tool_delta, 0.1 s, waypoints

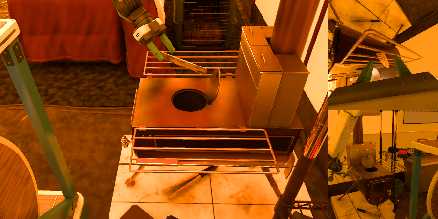R -4 518 917, 59 67 -45, 61 0 79, 57. Camera 1087, -1 65 76, 100 2 0

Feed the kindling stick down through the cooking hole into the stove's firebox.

R502500502500500500460
